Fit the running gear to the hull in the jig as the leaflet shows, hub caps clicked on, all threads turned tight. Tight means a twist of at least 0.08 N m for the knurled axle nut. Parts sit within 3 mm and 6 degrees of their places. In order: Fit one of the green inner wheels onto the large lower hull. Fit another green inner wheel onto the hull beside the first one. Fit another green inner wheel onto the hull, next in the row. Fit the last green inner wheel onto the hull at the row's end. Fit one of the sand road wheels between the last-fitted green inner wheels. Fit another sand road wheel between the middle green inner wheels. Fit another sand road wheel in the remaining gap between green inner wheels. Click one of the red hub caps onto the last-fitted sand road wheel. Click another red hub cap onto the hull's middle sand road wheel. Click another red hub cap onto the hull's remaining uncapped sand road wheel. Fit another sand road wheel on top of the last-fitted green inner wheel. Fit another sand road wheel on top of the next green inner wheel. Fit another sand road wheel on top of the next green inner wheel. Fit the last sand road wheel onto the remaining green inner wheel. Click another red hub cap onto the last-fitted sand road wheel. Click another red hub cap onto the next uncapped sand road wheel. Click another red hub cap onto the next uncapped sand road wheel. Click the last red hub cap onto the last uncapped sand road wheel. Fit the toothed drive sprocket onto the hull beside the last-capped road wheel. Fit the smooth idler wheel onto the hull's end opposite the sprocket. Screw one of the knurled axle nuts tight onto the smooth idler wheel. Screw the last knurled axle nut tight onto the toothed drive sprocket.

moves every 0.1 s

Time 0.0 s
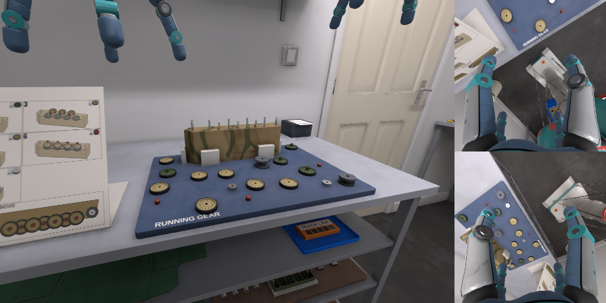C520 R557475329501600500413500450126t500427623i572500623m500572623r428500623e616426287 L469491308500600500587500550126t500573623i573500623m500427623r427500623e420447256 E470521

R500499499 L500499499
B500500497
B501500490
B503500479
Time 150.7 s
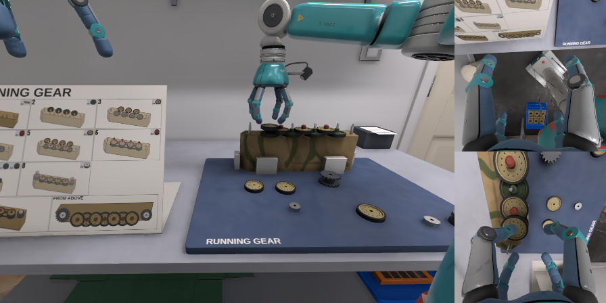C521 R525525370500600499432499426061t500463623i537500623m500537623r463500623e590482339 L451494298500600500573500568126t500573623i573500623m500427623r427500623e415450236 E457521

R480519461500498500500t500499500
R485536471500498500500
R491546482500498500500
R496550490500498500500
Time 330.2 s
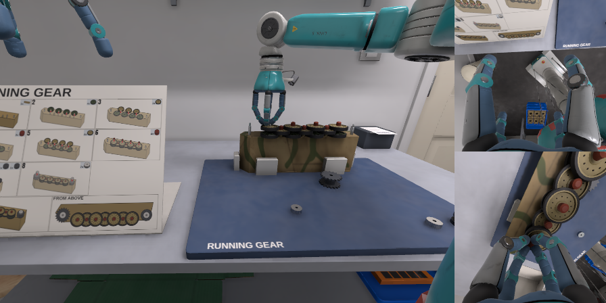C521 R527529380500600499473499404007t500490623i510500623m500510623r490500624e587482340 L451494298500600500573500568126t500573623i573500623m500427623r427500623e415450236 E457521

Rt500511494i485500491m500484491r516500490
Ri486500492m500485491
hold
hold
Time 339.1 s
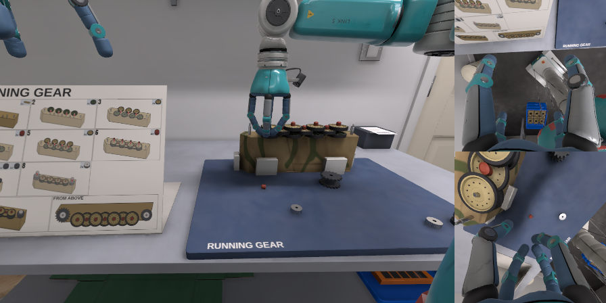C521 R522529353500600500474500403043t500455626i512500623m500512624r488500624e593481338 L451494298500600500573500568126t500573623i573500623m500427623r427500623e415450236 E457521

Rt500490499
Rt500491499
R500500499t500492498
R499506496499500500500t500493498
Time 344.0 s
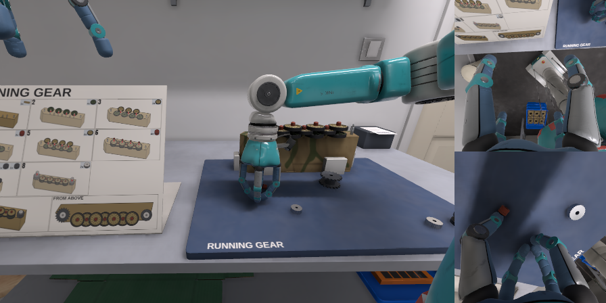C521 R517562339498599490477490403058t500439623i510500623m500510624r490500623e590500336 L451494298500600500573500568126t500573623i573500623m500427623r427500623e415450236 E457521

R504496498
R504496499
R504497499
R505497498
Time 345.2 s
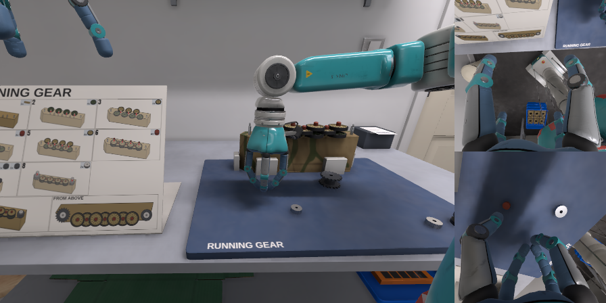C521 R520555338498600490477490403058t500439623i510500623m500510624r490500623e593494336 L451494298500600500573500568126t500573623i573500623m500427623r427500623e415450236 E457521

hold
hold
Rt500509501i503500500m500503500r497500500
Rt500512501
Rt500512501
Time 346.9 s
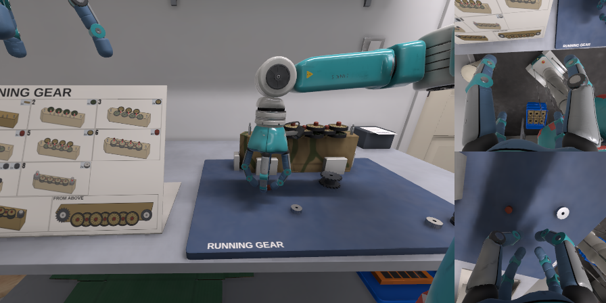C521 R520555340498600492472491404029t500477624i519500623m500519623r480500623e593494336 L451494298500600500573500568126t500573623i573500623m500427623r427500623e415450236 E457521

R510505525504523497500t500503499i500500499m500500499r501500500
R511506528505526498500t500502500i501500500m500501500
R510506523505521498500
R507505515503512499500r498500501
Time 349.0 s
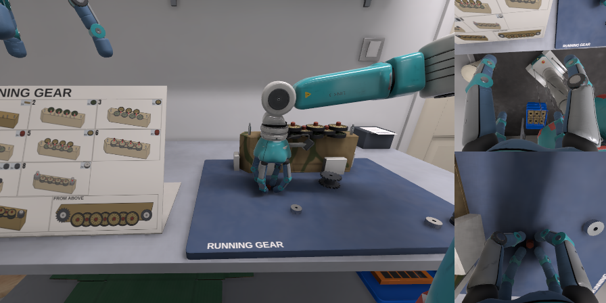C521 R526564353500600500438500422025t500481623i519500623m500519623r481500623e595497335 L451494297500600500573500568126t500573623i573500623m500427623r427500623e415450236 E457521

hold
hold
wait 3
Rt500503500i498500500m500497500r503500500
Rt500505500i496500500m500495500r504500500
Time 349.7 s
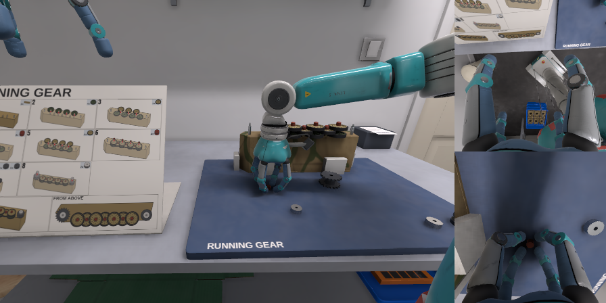C521 R526564353500600500438500422023t500482623i518500623m500518623r482500623e595497335 L451494298500600500573500568126t500573623i573500623m500427623r427500623e415450236 E457521

R501498499r505500500
Rt500505500i496500500m500495500r505500500
Rt500505500i496500500m500495500r505500500
Rt500505500i496500500m500495500r505500500
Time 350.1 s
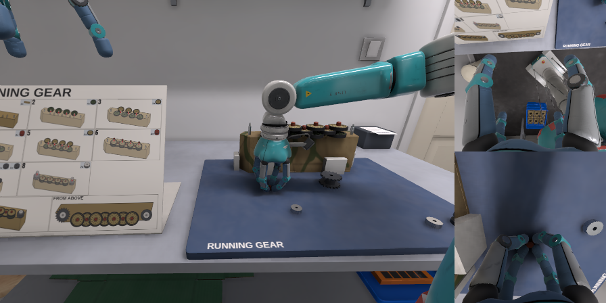C521 R526564353500600500438500422011t500488623i514500623m500512623r487500623e595496335 L451494298500600500573500568126t500573623i573500623m500427623r427500623e415450236 E457521

Rt500505500i495500500m500495500r505500500
Rt500500499m500499500r506500500
Rt500500499r500500499
Rt500506497i495500497m500492496r507500496
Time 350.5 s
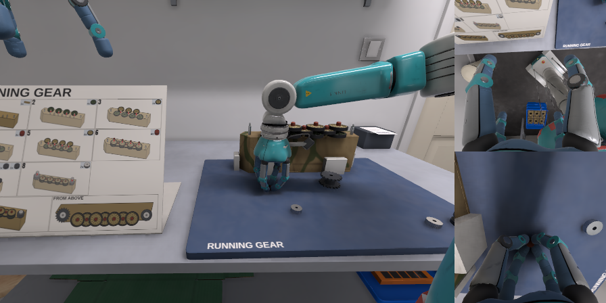C521 R526564353500600500438500422010t500488623i512500624m500512624r489500624e595496335 L451494298500600500573500568126t500573623i573500623m500427623r427500623e415450236 E457521

Rt500510496i489500494m500486493r512500493
Rt500512494i485500491m500483490r517500490
Ri486500492r516500491
hold
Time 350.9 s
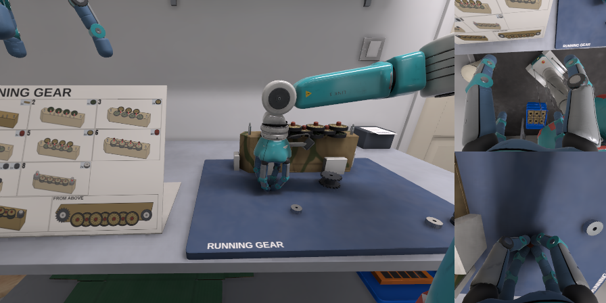C521 R526564353500600500438500422007t500490623i510500623m500510623r490500623e595496335 L451494298500600500573500568126t500573623i573500623m500427623r427500623e415450236 E457521

hold
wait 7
R500494500
R500487501
R501477503500501500500
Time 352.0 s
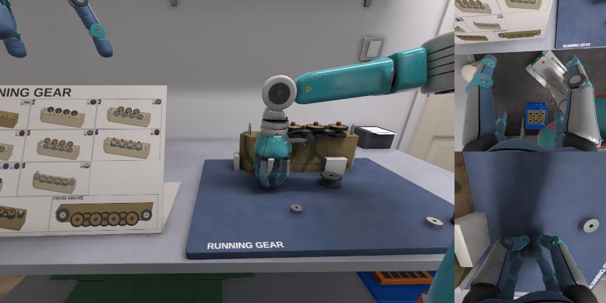C521 R526561353500600500438500422007t500490623i510500623m500510623r490500623e595495335 L451494298500600500573500568126t500573623i573500623m500427623r427500623e415450236 E457521

R501468505500502500500
R501459510500502500500
R502454513499502500500
R503452516499502500500
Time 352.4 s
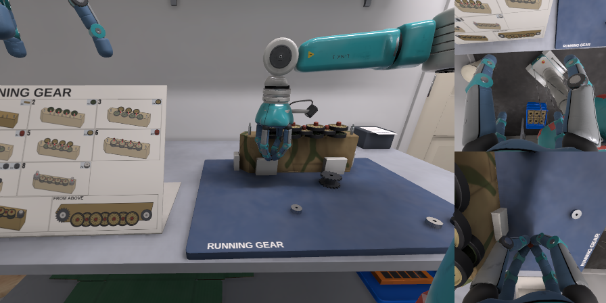C521 R527543358500600499435500424007t500490623i510500623m500510623r490500623e596487336 L451494298500600500573500568126t500573623i573500623m500427623r427500623e415450236 E457521

R503453517500502500500
R503456521500502500500
R504461527500502501500
R504474530499502501500
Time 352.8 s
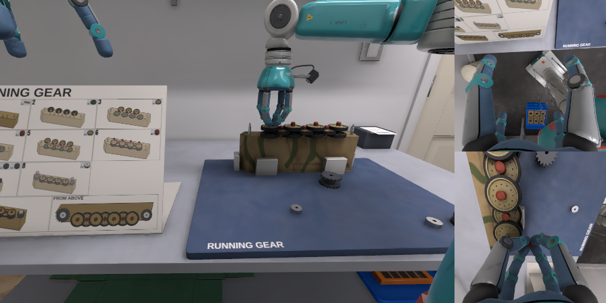C521 R528525369499600499433499426007t500490623i510500623m500510623r490500623e594480337 L451494298500600500573500568126t500573623i573500623m500427623r427500623e415450236 E457521

R504487529500502500500
R503497521
R503501513500501500500
R502504506500501500500
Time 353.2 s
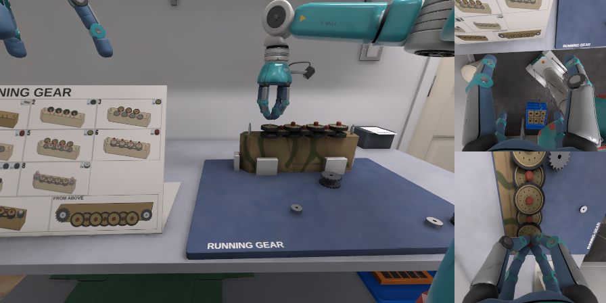C521 R529524377499600498432498427007t500490623i510500623m500510623r490500623e591481339 L451494297500600500573500568126t500573623i573500623m500427623r427500623e415450236 E457521

R501504502
R500503500
R500502499
hold
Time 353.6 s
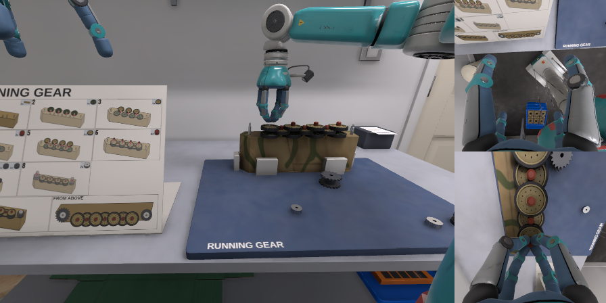C521 R529526377499600499431498427007t500490623i510500623m500510623r490500623e590481339 L451494298500600500573500568126t500573623i573500623m500427623r427500623e415450236 E457521

hold
hold
R501499499t500515491i480500487m500479486r520500487
R501500499t500516491i479500486m500477485r522500486
R501502499
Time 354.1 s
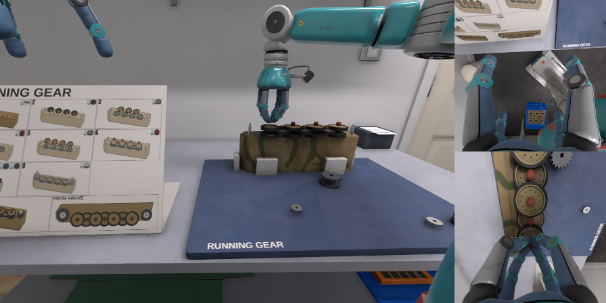C521 R529527377499600499431499427006t500491623i510500622m500510623r490500623e590481339 L451494298500600500573500568126t500573623i573500623m500427623r427500623e415450236 E457521

R500503499r522500485
R500504499
R501504499
R501503499
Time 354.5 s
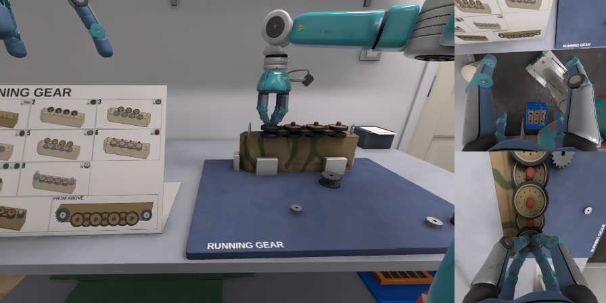C521 R529529377499600499431499427006t500491623i510500622m500510623r490500623e591482339 L451494297500600500573500568126t500573623i573500623m500427623r427500623e415450236 E457521

R500503499
R500505499
R501507499
R501508499
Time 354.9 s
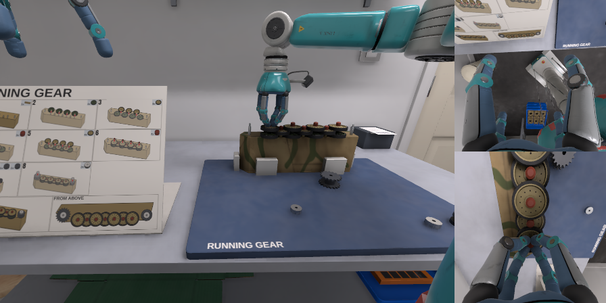C521 R529529377499600500431499427006t500491623i510500622m500510623r491500623e591483339 L451494297500600500573500568126t500573623i573500623m500427623r427500623e415450236 E457521

R501510499
R501511499
R500500501500500500500
R500500500499500500500
hold
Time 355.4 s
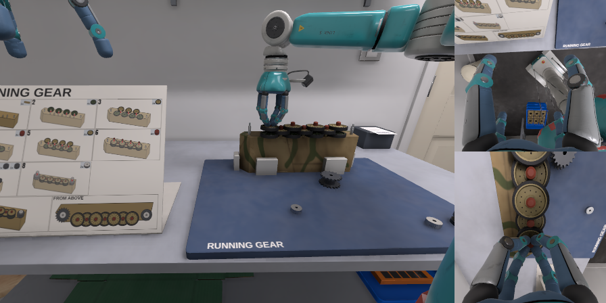C521 R529529377499600499431499427006t500491623i510500622m500510623r491500623e591482339 L451494298500600500573500568126t500573623i573500623m500427623r427500623e415450236 E457521

R501500499
hold
hold
R501499499t500514491i481500488m500479486r520500487
Rt500507496i491500495m500490495r510500495
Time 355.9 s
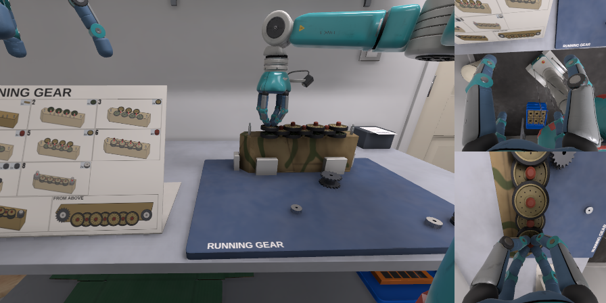C521 R529529377499600499431499427006t500491623i510500622m500510623r490500623e591482339 L451494298500600500573500568126t500573623i573500623m500427623r427500623e415450236 E457521

Rt500499500i501500500m500501500r499500500
R501498499t500498500i502500500m500502500r499500500
R501493499t500497500i503500500m500503500r498500500
R503488498t500497500i503500500m500503500r497500500
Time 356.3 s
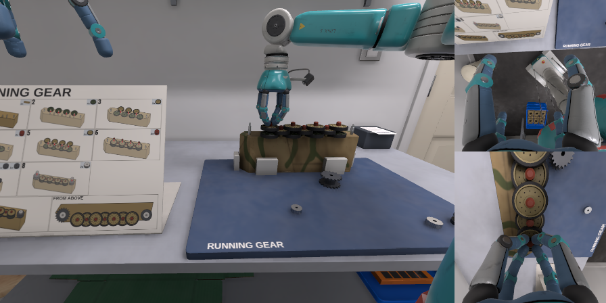C520 R531526379499600499430498428012t500488623i513500622m500513623r488500623e592480339 L451492300500600500574500567126t500573623i573500623m500427623r427500623e414448239 E457521

R513485492t500491500i509500500m500508500r491500499
R525487486t500484500i517500501m500516500r483500500
R537493480t500479500i523500501m500522500r478500500
R544500476500500499500i517500500
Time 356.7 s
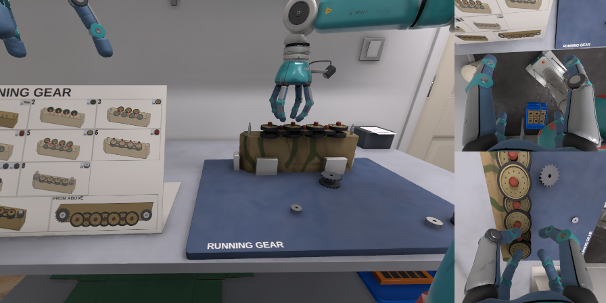C520 R544522372499600499430499428048t500469624i531500624m500530624r470500623e602472333 L451492300500600500574500567126t500573623i573500623m500427623r427500623e414448239 E457521

R546506475
R545511476
R540522478500500500500
R534532482
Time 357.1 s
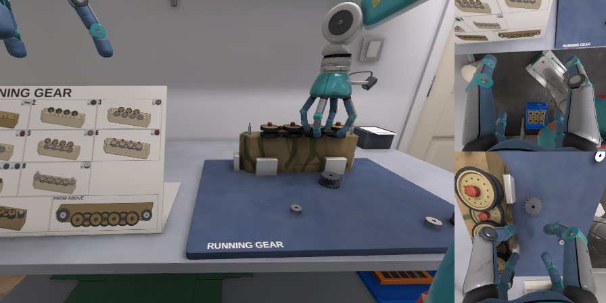C521 R558530362500600499431499427060t500464623i537500623m500537624r464500623e608448318 L451494298500600500573500568126t500573623i573500623m500427623r427500623e415450236 E457521

R525539487
R518541491501500500500
R512536494
R507527496
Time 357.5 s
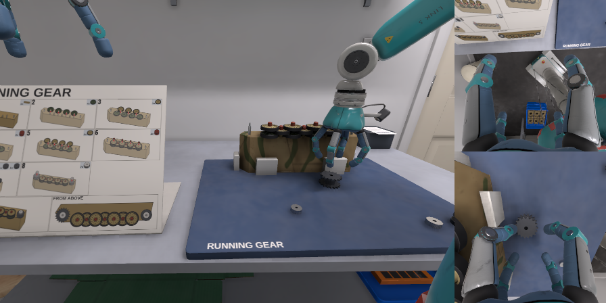C521 R567549357500600500431500427060t500464623i537500623m500537624r463500623e609449319 L451494297500600500573500568126t500573623i573500623m500427623r427500623e415450236 E457521

R504519501
R501515506
R500510507
R500507504
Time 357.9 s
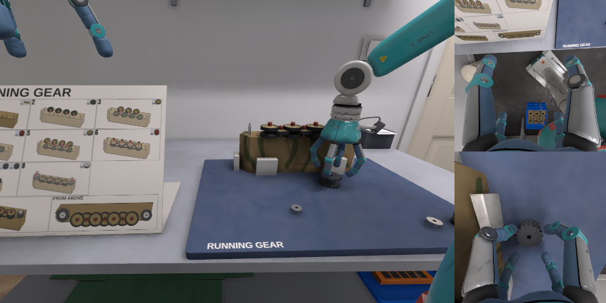C520 R569554360500600500430500428060t500464623i537500623m500537624r463500623e611455321 L451492300500600500574500567126t500573623i573500623m500427623r427500623e414448239 E457521

R500504502
R500502500
hold
hold
hold
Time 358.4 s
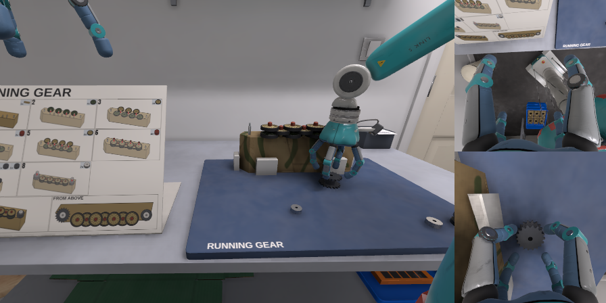C521 R567557359500600500431500427060t500464623i537500623m500537624r463500623e611459322 L451494298500600500573500568126t500573623i573500623m500427623r427500623e415450236 E457521

R502505500t500506500i496500501m500494500r505500500
R503511500
R502514499t500506500i495500500m500494500r505500500
R501512499t500506500i494500500m500494500r505500500
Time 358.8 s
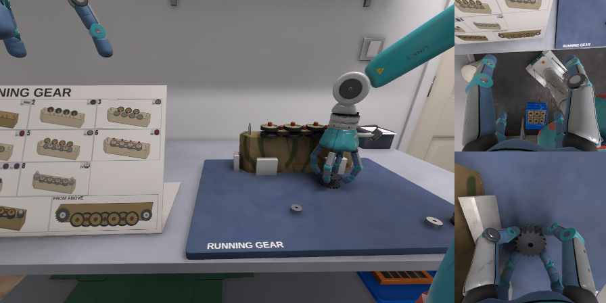C521 R568560360500600500431500427050t500469623i534500624m500533624r467500623e611462322 L451494298500600500573500568126t500573623i573500623m500427623r427500623e415450236 E457521

R500508499t500506500i494500500m500494500r505500500
R500504500t500506500i494500500m500494500r505500500
R501501500t500506500i494500500m500494500r505500500
Rt500506500i494500500m500494500r505500500
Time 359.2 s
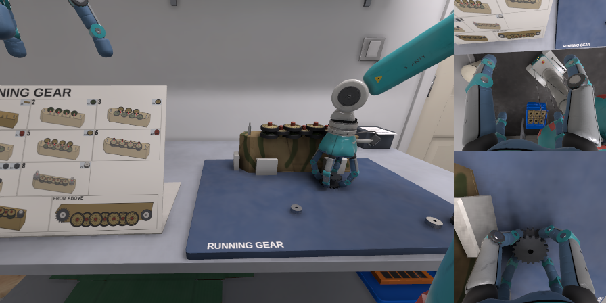C521 R568564360500600500431500427036t500477624i526500623m500526624r473500623e612465323 L451494297500600500573500568126t500573623i573500623m500427623r427500623e415450236 E457521

Rt500502500i494500500m500493500r505500500
R500500499t500500499i494500500m500498499r505500500
Rt500505498i496500498m500494498r503500499
Rt500509496i490500495m500489495r509500496
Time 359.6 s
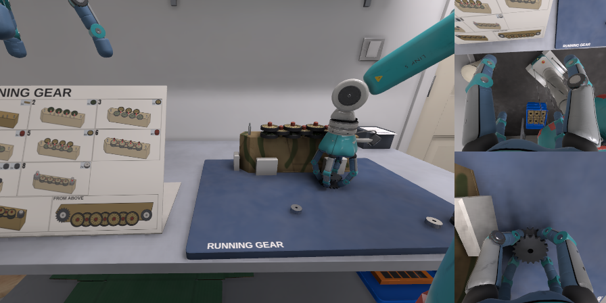C521 R568564360500600500431500427035t500477624i524500624m500525624r476500624e612465323 L451494298500600500573500568126t500573623i573500623m500427623r427500623e415450236 E457521

Rt500513495i485500493m500483493r515500493
Rt500513495i483500493m500481492r516500493
hold
hold
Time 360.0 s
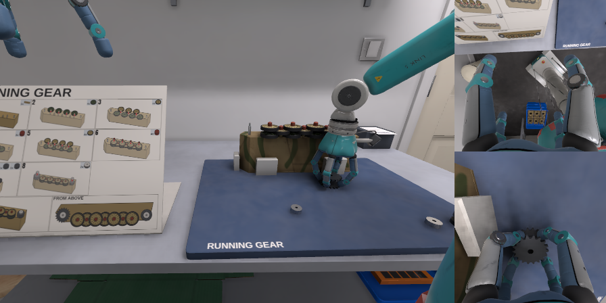C521 R568564360500600500431500427033t500479623i524500624m500525624r475500624e612465323 L451494298500600500573500568126t500573623i573500623m500427623r427500623e415450236 E457521

R500496499
R500490497
R501481495
R501474493
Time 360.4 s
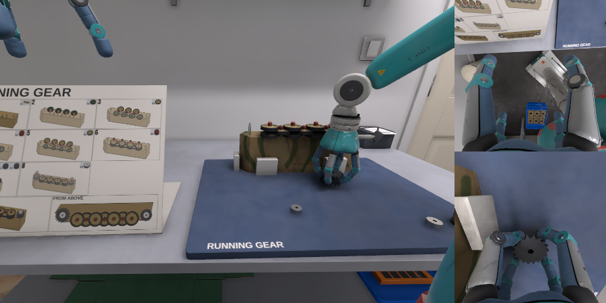C520 R570558359500600500430500428033t500479623i524500624m500525624r475500624e612458322 L451492300500600500574500567126t500573623i573500623m500427623r427500623e414448239 E457521

R500468494
R499463497
R494459501
R487458505499501500500
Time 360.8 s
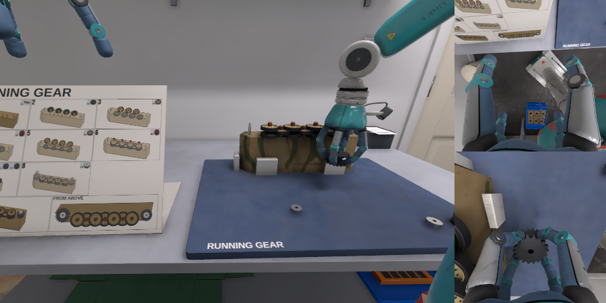C521 R568547357500600500431500427033t500479623i524500624m500525624r475500623e608446317 L451494298500600500573500568126t500573623i573500623m500427623r427500623e415450236 E457521

R477460511499504500500
R468463515499506500500
R461469518499507500500
R457476520500508500500e499568531
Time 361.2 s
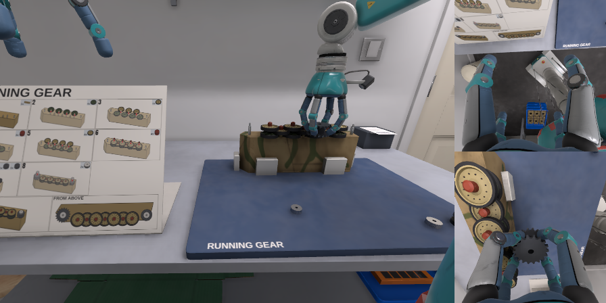C521 R556530362500600499427500432032t500479623i524500624m500525624r475500624e609455322 L451494298500600500573500568126t500573623i573500623m500427623r427500623e415450236 E457521

R455483522500508501500
R451488522500507500500
R450493521500507500500i489500495m500485494r510500496
R452495521500507500500i492500497r507500498
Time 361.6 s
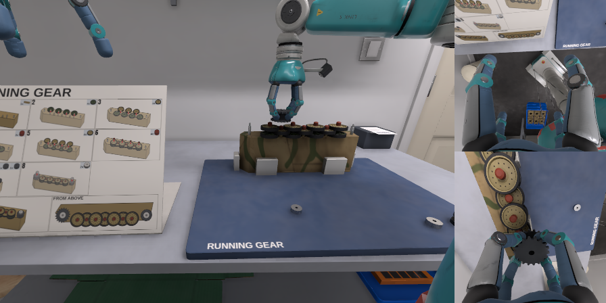C520 R535521375499600499418499443026t500481623i517500621m500521622r482500621e596478337 L451492300500600500574500567126t500573623i573500623m500427623r427500623e414448239 E457521

R458498518500507500500m500487495
R466500515501507500500i492500496
R477502510501505500500
R487503506500503500500
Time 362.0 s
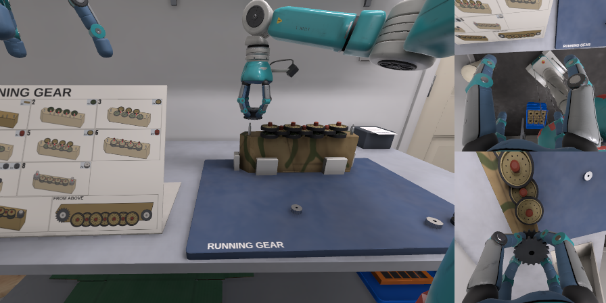C520 R519522382500600499413499451026t500482623i517500621m500521622r482500621e580484344 L451492300500600500574500567126t500573623i573500623m500427623r427500623e414448239 E457521

R495503502
R499503500
R501503499501500501500
R501502499
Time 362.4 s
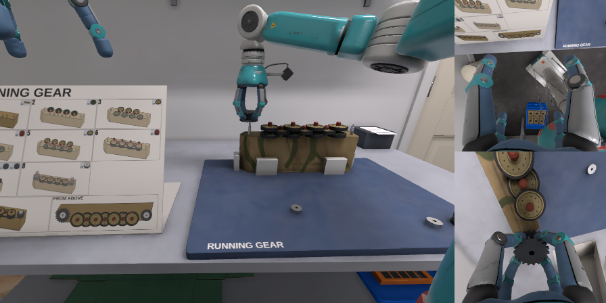C521 R516526381499600499413499451025t500482623i517500621m500521622r482500621e577487344 L451494298500600500573500568126t500573623i573500623m500427623r427500623e415450236 E457521

hold
Rt500511495i492499496r507499497
Ri492499496r507499497
Rt500510495i492499496r507499497
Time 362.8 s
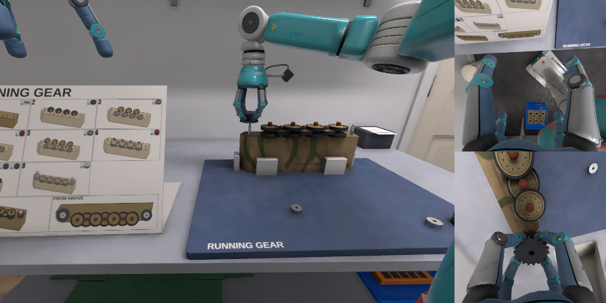C521 R516526381499600499413499451025t500482623i517500621m500521622r482500621e577487344 L451494298500600500573500568126t500573623i573500623m500427623r427500623e415450236 E457521

Ri492499496r507498497
R502500500i492498496r507498497
R504501500t500510495i492498496r507498497
R504503500i491498496m501487495r506498497
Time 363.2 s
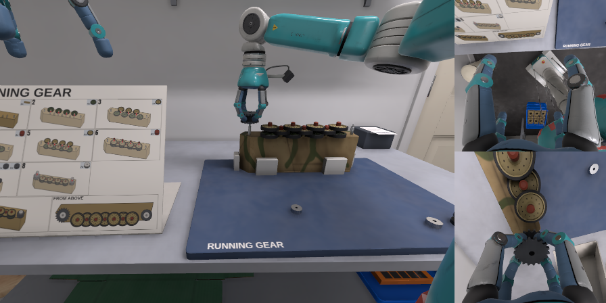C521 R517526381499600499413499451024t500484621i517500621m500521622r482500621e578487343 L451494298500600500573500568126t500573623i573500623m500427623r427500623e415450236 E457521

R502504500i491498496m501487495r506498497
R500504499i491498496m501487495r506498498
R500504499i491499496m501487495r506498498
R501504499i491499496m501487495r506498498
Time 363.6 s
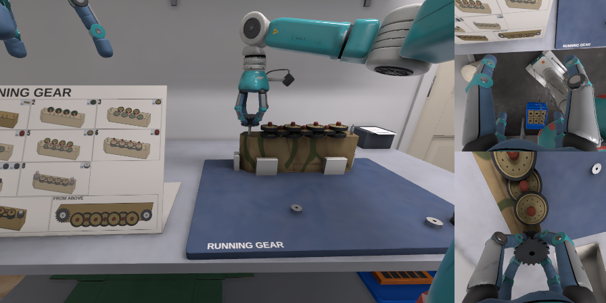C521 R517529381499600499413499451023t500484621i517500621m500521622r482500621e578488343 L451494298500600500573500568126t500573623i573500623m500427623r427500623e415450236 E457521

R501504499i491499496m501487495r506499498
R501505499i491499496m501487495r506499498
R501506499i491499496m501487495r506499498
R501504500i491499496m501487495r506499498
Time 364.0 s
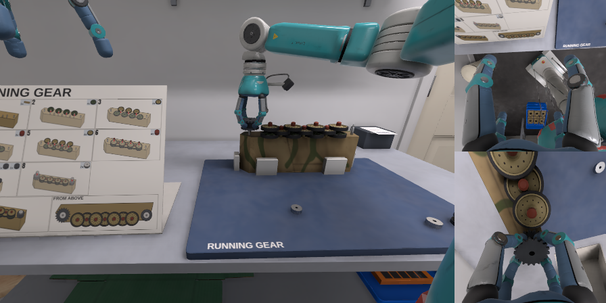C520 R519530383499600499412499452023t500484621i517500621m500521622r482500621e579487344 L451492300500600500574500567126t500573623i573500623m500427623r427500623e414448239 E457521

R501504499i491499496m501487495r506499498
R501504499i491499496m501487495r506499498
R501504499i491499496m501487495r506499498
R501504499i491499496m501487495r506499498
